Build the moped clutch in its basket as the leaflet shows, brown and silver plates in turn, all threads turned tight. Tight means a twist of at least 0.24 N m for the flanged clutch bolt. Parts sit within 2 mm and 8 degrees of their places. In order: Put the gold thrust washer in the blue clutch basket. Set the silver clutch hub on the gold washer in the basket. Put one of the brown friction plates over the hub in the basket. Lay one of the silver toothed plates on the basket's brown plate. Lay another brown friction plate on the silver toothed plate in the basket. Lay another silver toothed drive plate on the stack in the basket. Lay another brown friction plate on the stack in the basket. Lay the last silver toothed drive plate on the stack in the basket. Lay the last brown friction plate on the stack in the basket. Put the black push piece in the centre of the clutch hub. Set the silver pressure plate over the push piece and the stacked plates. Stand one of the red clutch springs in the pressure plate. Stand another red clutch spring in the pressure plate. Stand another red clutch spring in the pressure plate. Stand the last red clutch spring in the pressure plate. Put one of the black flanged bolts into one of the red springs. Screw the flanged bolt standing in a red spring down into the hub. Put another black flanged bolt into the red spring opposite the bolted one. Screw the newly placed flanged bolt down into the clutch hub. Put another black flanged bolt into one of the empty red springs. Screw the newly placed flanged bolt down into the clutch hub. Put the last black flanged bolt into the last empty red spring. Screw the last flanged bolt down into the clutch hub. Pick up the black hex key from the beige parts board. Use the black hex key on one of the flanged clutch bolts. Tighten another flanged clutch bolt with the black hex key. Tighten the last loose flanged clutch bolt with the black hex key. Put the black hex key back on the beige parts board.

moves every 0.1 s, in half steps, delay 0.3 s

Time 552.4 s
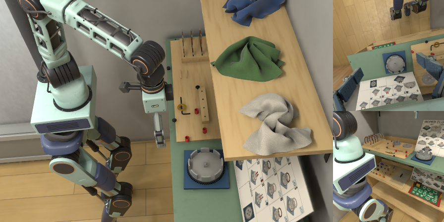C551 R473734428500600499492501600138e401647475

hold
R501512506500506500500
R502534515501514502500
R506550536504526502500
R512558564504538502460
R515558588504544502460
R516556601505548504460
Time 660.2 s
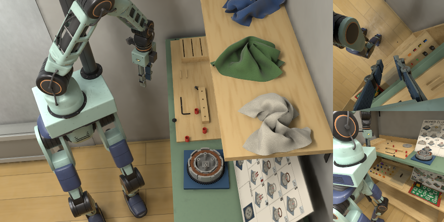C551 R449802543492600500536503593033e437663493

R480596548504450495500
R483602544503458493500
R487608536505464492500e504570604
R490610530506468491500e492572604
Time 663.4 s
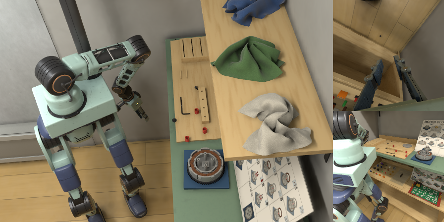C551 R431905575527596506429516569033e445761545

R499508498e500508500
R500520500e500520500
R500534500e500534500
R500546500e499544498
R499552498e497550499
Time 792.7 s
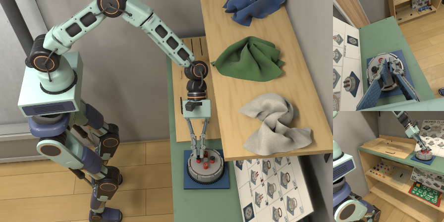C551 R502785436498570429400501503007e441681517

hold
hold
R500500500
hold
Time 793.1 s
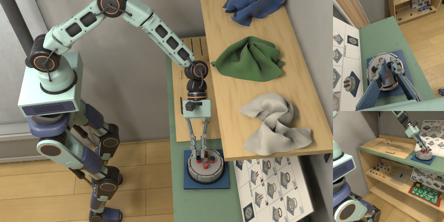C551 R502785436498570429400501503015e441681517

hold
R497488499512488500500
R494476499523476500500
R490472495536462501500
R489482497543452504500
R492488495543448513500
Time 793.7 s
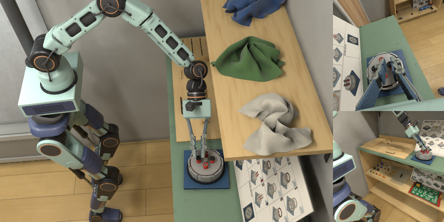C551 R502783436502574433400501497015e436675513

R500494496541446524500
R507504496544444532500
R511514498546442535500
R512516497542448530500
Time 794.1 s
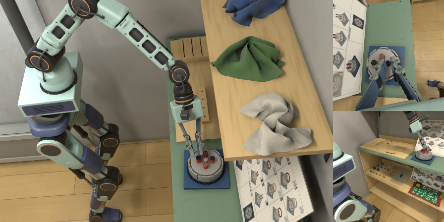C551 R499779435515590460407500464015e422667490

R511516498536460520500
R506510499521478511500
R502506499507492503500
hold
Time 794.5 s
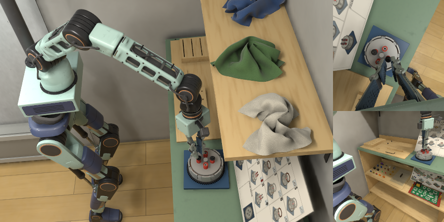C551 R501782434503600493428497430015e425682470

hold
R495502496
R494506494
R495504496
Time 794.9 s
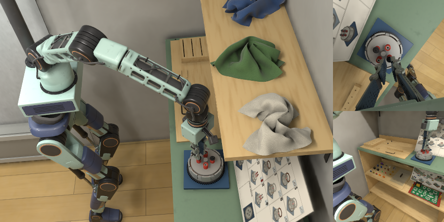C551 R502783434500600500433500426015e426685468

R498504497
R499508498
R500514500500500500485
R500512500
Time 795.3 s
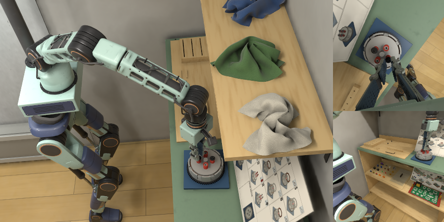C551 R501784433500600500433500426015e425685468

hold
hold
hold
hold
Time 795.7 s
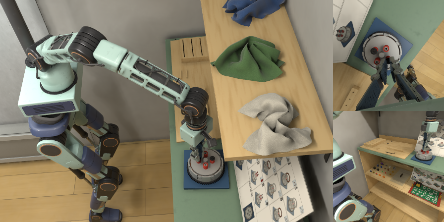C551 R501786433500600500433500426009e426686467

R500502500500508500500
R500502500500550500500
R500502500500594500500
R500502500501616502500
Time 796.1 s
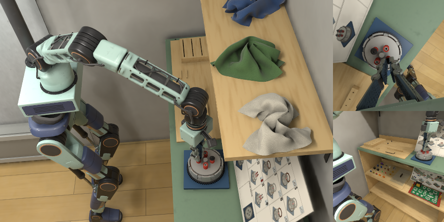C551 R501786433501600500433500426008e425685468

R500502500501618502500
R500502500499618503500
R500502500499620503500
R499502498499620503500
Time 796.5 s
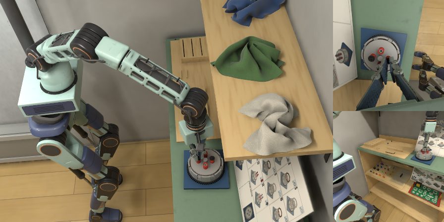C551 R501786433501600500401501486008e428684472

R497502499498618501500
R498502501498618501500
R500502500501620502500
R499502498501620502500
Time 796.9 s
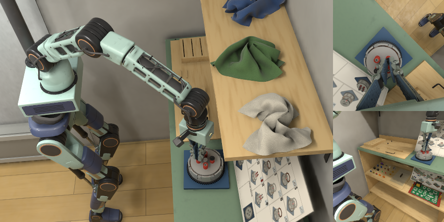C551 R501786433501600500427500569008e431684477

R498502501499620503500
R498502501499620503500
R498502501499618503500
R498502501500620500500
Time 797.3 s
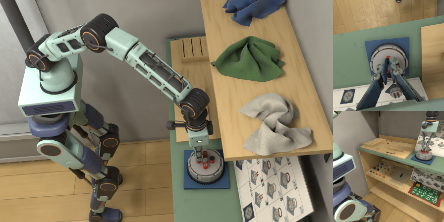C551 R501786433501600500509500600008e434684482

R498502501500620500500
R498502501499618503500
R498502501499618503500
R498502501501620502500
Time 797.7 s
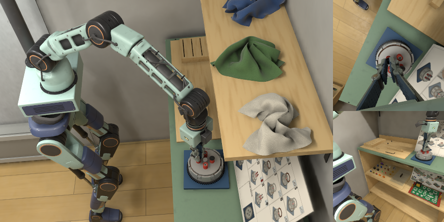C551 R501786433501600500584499555008e437685487

R498502501501620502500
R498502501499618503500
R498502501499618503500
R498502501501620502500
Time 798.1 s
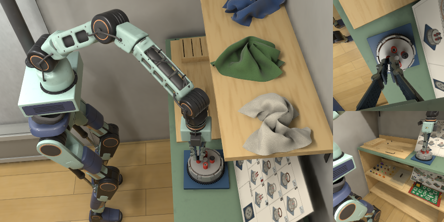C551 R501786433501600500595499469008e441687491

R498502501501620502500e516520525
R498502501499618503500
R498502501499618503500
R500502500499620503500
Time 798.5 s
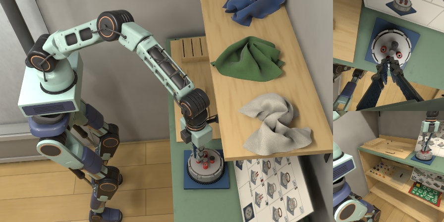C551 R501786433501600501535500406008e444690496

R500502500499612503500
R500502500498568501500
R497502499500524500500
hold
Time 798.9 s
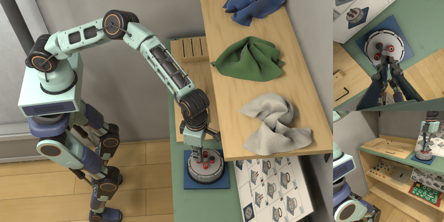C551 R501786434501600500449501414008e447694500

hold
R500502500498500501510
R500502500498500501507
hold
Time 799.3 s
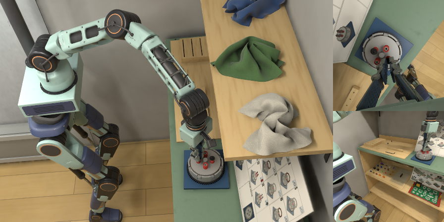C551 R501786434501600500433501426008e447694500

R500500500
R500498500500490500500
R500498500500450500500
R502496499500406500500
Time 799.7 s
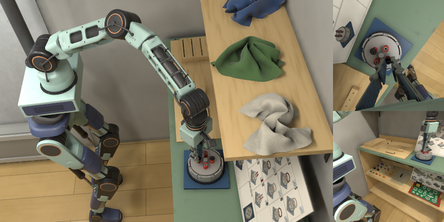C551 R501786434501600499433500426015e447694501

R502496499500384500500
R500498500500380500500
R500500500502380499500
R500500500502380499500
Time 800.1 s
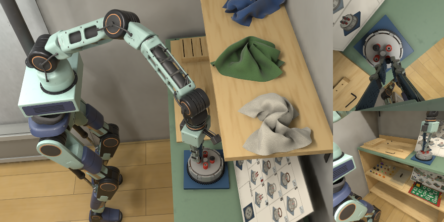C551 R501785433500600500474500403015e445692498

R500500500499382498500e490488488
R498500501499382498500
R500500500500380500500
R499500498500382500500
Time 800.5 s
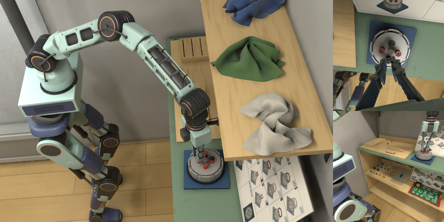C551 R501785433500600500560500420015e442689494

R500502500500380500500
R501500502500382500500
R502500499500382500500
R500500500502380499500
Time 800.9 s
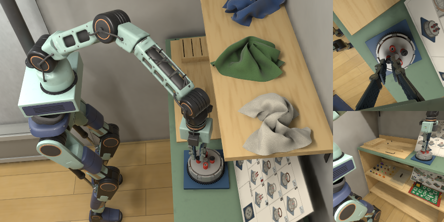C551 R501786433500600500600500497015e439686490

R500500500502382499500
R500500500500382500500
R500500500499380498500
R500500500500380500500
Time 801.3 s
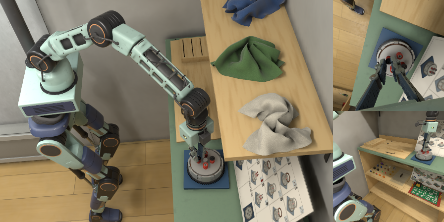C551 R501786433500600500565500576015e436685484

R500500500500380500500
R500500500500382500500
R500500500502382499500
R500500500502382499500
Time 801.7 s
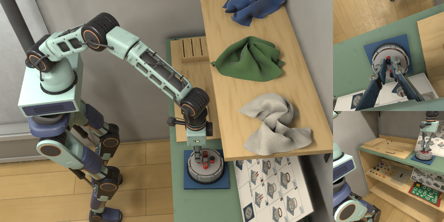C551 R501785433500600500480500598015e433684479

R500502500500380500500
R498500501499380498500
R500500500499382498500
R500500500500380500500
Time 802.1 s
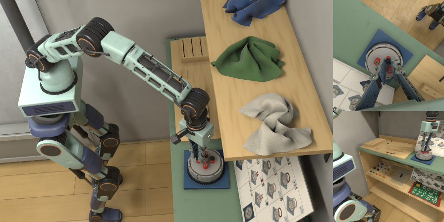C551 R501786433500600500411500546015e429685474

R500500500500380500500
R500500500502388499500
R499500498502432499500
R500500500500476500500
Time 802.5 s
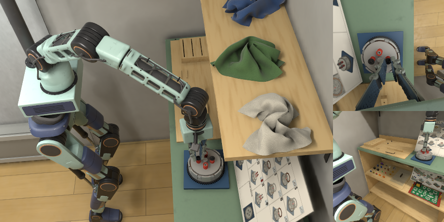C551 R501786433500600500409500459015e426685469

R501500502500496500500
R501500502
hold
hold
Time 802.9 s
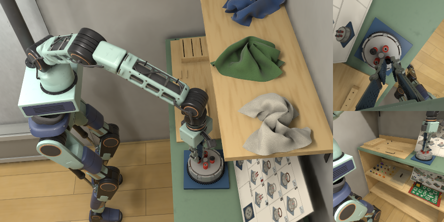C551 R501786433500600500433500426015e425686467

R500502500
R500504500500502500485
hold
hold
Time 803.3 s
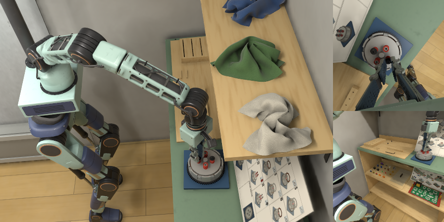C551 R501786433500600500433500426015e425686467

hold
hold
hold
R500500500500508500500
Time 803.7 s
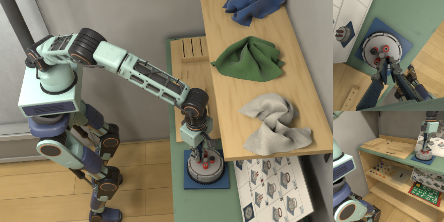C551 R501786433500600500433500426008e425686467

R500500500498548501500
R500500500498594501500
R499502498500616500500
R499502498500618500500
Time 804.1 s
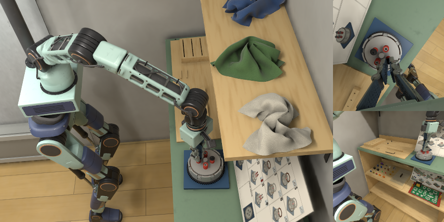C551 R501786433500600500422500437007e426686468

R500500500499618503500
R500500500499620503500
R497502499499620503500
R497502499501618502500
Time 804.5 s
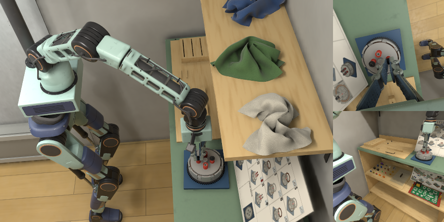C551 R501786433501600500402501520007e429685473

R497502499499620503500e519500530
R498502501499618503500
R498502501499620503500
R497502499501620502500
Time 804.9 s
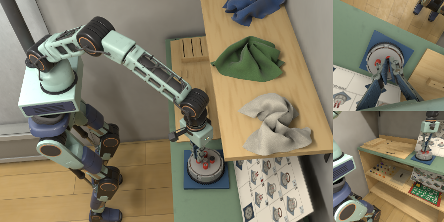C551 R501786433501600500454500589007e432684478

R497502499501620502500
R498500501499618503500
R498500501499620503500
R498500501501618502500
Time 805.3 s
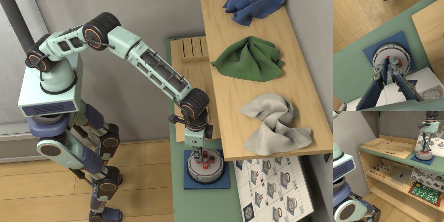C551 R501786433501600500541499591007e435685483

R498500501501618502500
R498500501501618502500
R498500501499620503500
R498500501499620503500
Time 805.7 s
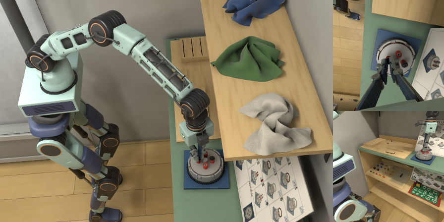C551 R501786433501600500597499525007e439686488

R498500501501620502500
R498500501500620500500
R498500501498620501500
R500500500499620503500
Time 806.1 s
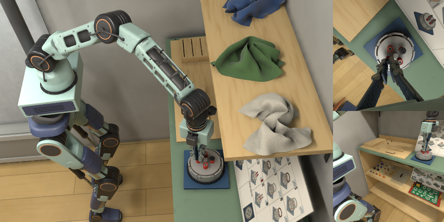C551 R501786433501600500580500440007e442689493

R500500500499620503500e518522524
R500500500498620501500
R500500500498618501500
R500500500500610500500
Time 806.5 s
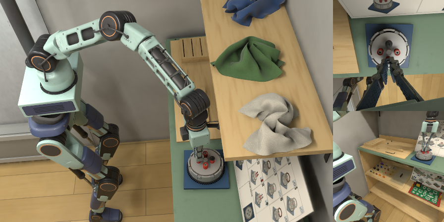C551 R501786433500600500502500400007e445692497

R499500498500570500500
hold
hold
hold
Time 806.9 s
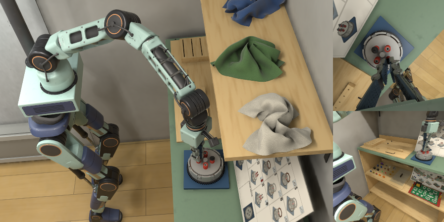C551 R501786434501600500434501425007e447694500

R500500500500500500510
R500500500500500500507
hold
hold
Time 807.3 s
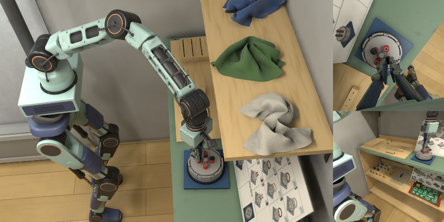C551 R501786434501600500433501426009e447694500

R500500500500474500500
R500498500500426500500
R500496500500392500500
R500498500500380500500
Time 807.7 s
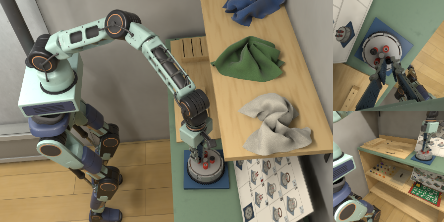C551 R501786433501600500439500421015e447694500

R500498500500380500500
R500500500500380500500e490488488
R500500500499382498500
R500500500500382500500
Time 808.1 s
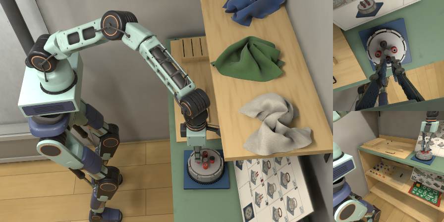C551 R501786433500600500519500402015e444691496

R500500500500380500500
R500500500502380499500
R498500501502380499500
R500500500500382500500
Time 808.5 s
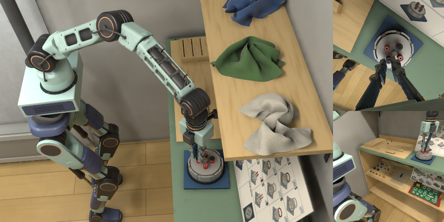C551 R501786433500600499589500454015e442688493

R502500499500382500500
R500500500502382499500
R499500498502382499500
R498500501500380500500
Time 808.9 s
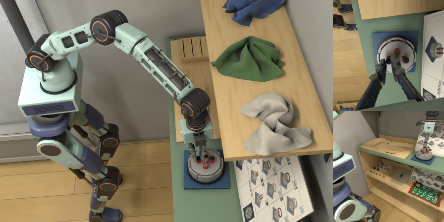C551 R501786433500600500591500540015e438686488

R500500500499380498500
R500500500500380500500
R500500500500380500500
R501500502502380499500
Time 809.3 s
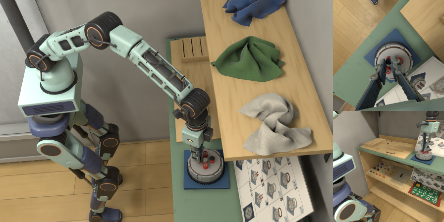C551 R501786433500600500526500597015e435684483

R500500500502382499500
R499500498500382500500
R500502500500380500500
R500500500500382500500
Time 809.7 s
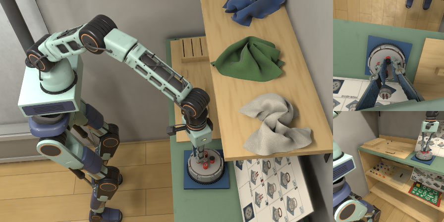C551 R501786433500600500441500580015e431684477

R500500500501380497500
R500500500501380497500
R500500500500382500500
R500500500500382500500e492506484
